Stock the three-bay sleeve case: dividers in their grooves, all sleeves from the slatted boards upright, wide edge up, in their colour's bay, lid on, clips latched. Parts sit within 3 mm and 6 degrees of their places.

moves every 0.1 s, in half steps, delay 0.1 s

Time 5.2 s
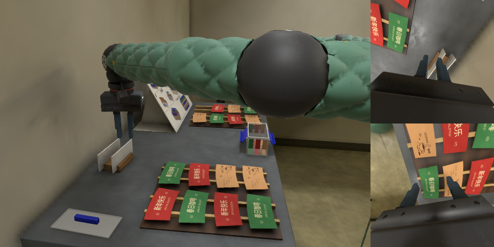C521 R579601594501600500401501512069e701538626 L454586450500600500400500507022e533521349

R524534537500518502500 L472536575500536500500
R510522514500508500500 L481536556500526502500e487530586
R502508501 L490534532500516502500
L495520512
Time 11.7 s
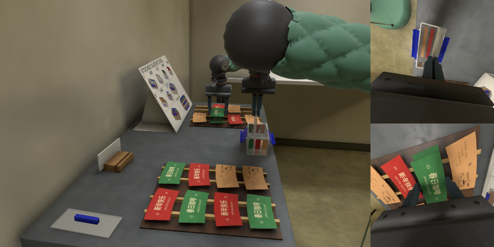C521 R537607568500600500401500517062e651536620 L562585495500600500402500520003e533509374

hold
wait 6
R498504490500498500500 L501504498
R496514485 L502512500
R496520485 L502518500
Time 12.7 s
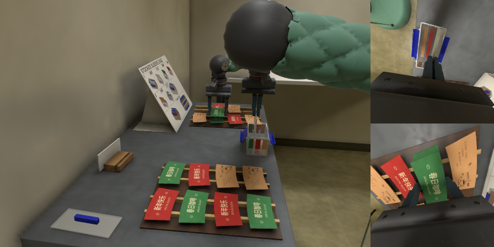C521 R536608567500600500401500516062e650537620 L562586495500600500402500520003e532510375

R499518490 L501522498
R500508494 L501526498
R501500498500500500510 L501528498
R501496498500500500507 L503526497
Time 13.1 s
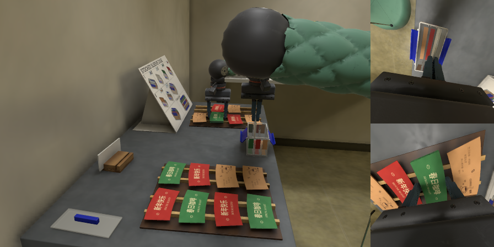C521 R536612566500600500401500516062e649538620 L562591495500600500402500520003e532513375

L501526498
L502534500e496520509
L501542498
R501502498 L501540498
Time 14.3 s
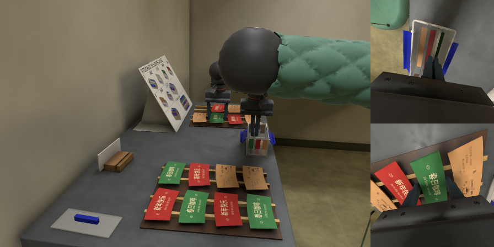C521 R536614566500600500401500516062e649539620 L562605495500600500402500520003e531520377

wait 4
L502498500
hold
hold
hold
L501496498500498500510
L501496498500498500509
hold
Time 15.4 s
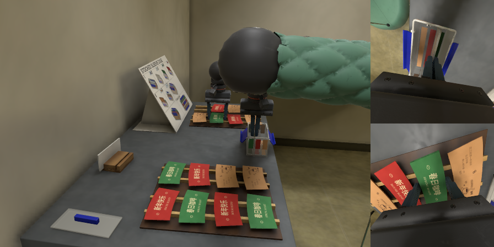C521 R536614566500600500401500516062e649539620 L562605496500600500402500519012e531520377

hold
L501484498
L501460498
L486440495
L462436487500502502500e504472476
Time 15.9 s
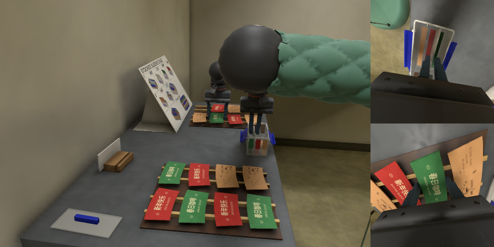C521 R536614566500600500401500516062e649539620 L562600495500600500402500519012e531517376

L431442479501502504510e503478464
L410458471501502504500e502492460
L401476470501502504500e501504463
R501498498 L393486468e501508463
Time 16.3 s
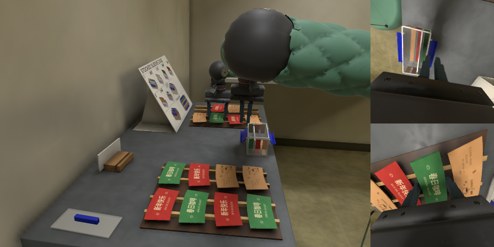C521 R536613566500600500401500516062e649538620 L550590492499600500402499520020e532512369

L395492469501502504500e500510469
L393496468501502506500
L397498469501502506500
L397500469501500506500e498518486
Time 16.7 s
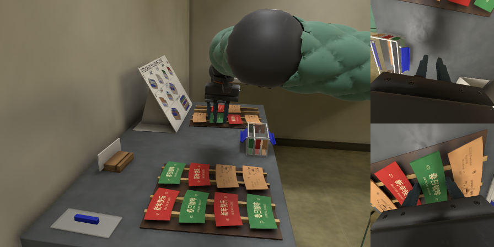C521 R536614566500600500401500516062e649539620 L527589487496600501402496522022e532513361

L395500469501502506500e498516492
L397500469e497520497
L395502467501502504500e496522501
L395502469501502506500e496520507
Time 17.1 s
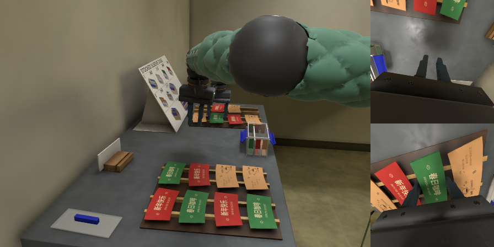C521 R536614566500600500401500516062e649539620 L502590480493600502403493523022e532516356

L395500469e496520509
L395502469501502506500e495522514
L397502469501502506500
L395502467501502506500
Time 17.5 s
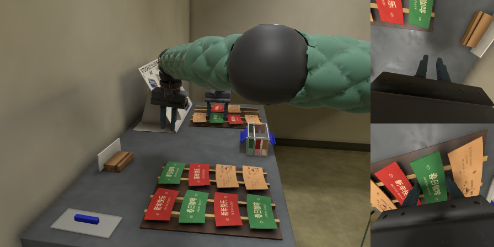C521 R536614566500600500401500516062e649539620 L479591474491600503404490524022e532519356

L397504469501502506500
L395504469e492526539
L397502471500500506500e493522545
L397500471500500506500e494526549
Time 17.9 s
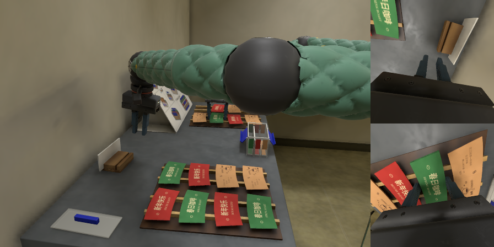C521 R536614566500600500401500516062e649539620 L459592469488599504404488525022e531522358

L413508475501502506500e492534550
L442516484e493532545
L468518490
L489510497
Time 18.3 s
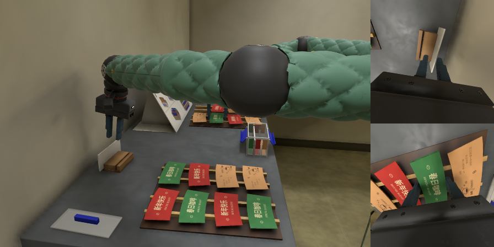C521 R536614566500600500401500516062e649539620 L441594464486599504405485526022e530526364

hold
hold
hold
L501498498
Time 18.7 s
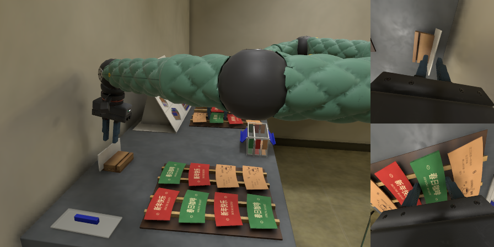C521 R536614566500600500401500516062e649539620 L439596464485599504405485526022e530527365

hold
L498506500
L493522506
L492532508
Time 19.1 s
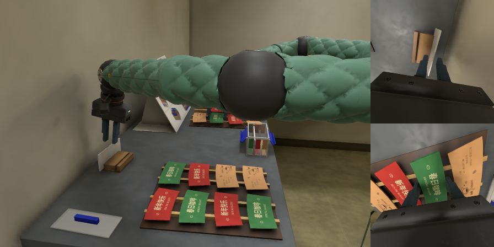C521 R536613566500600500401500516062e649539620 L439598465485599504405485526022e530528366

L495532503
L498522499
L501510498
hold
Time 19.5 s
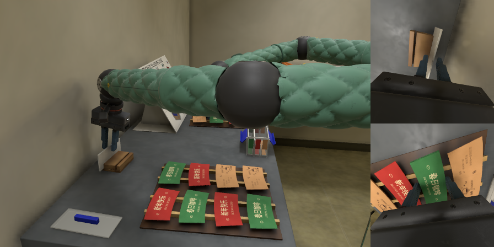C521 R536614566500600500401500516062e649539620 L437604466485599504405485526022e530532368

hold
L502496500498502500478
hold
L501496498500500500500
hold
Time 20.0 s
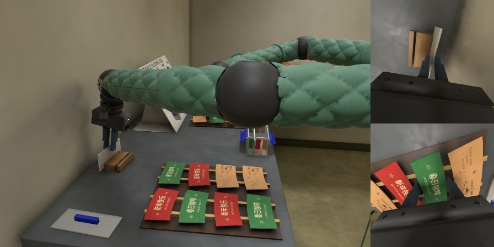C521 R536614566500600500401500516062e649539620 L438604466485599503405485527003e530532369

hold
hold
L504484499
L508460498e500488516
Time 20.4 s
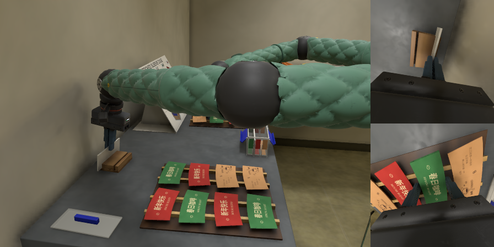C521 R536614566500600500401500516062e649539620 L437604466485599504405485527003e530531368

L529448501e500480502
L562452509e502480485
L589468516500498498500e503484481
L605478523499498496500e502488485
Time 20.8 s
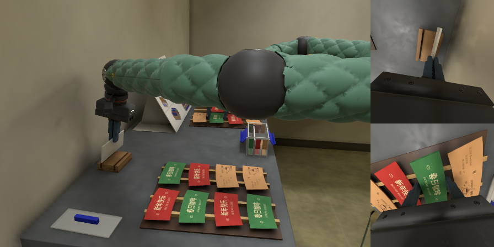C521 R536613566500600500401500516062e649538620 L446595467485599504405484526003e531524362

L610486526499498494500e503490489
L614486526500498494500e502490491
L614486526500498494500e502492493
L612486525499498494500e500496502
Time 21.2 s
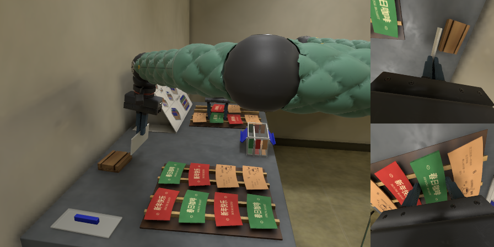C521 R536614566500600500401500516062e649539620 L466592472487599503404486525003e531520357

L614486526499498494500e500492508
L612486525499498494500e500494508
L614486525e499498511
L612486525499498494500e498496517
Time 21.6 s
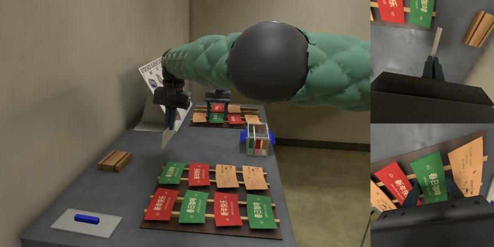C521 R536614566500600500401500516062e649539620 L489590477490599502403489524003e532517355

L612486527500498494500e498494523
L615486528500498494500e498494523
L612486525499500494500e497496528
L612486525499498494500e496496534
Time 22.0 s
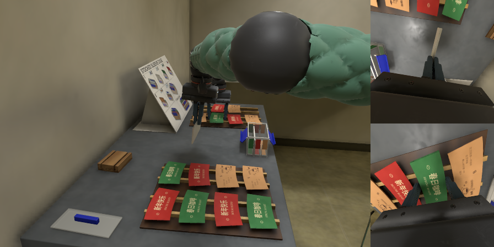C521 R536614566500600500401500516062e649539620 L515587483493600502403493523003e533513357

L612486527e497496536
L614486526499498496500e497492538
L612486527499498494500e496496542
L612486525e497496546
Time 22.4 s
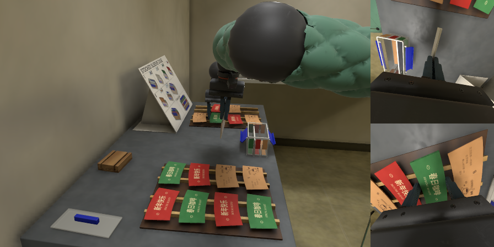C521 R536614566500600500401500516062e649539620 L535585487495600501402495522003e533510362

L610486526501498496500e498496548
L614484526501498496500e499494552
L596494521499500496500e498500550
L565510512499500496500
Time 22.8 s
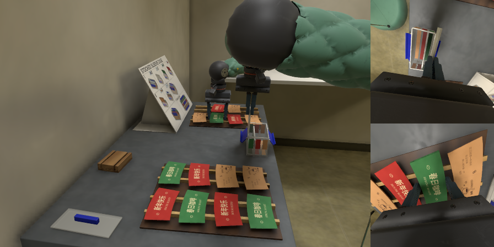C521 R536613566500600500401500516062e649539620 L559583493498600501402498520003e533507371

L533516506
L515514500
hold
hold
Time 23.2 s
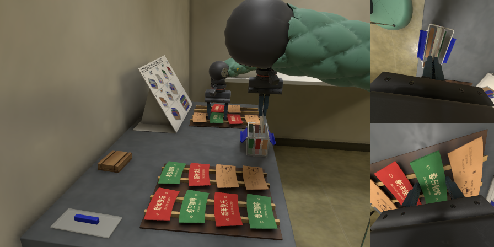C521 R536614566500600500401500516062e649539620 L568585495500600500402500520003e533508375

hold
hold
hold
hold
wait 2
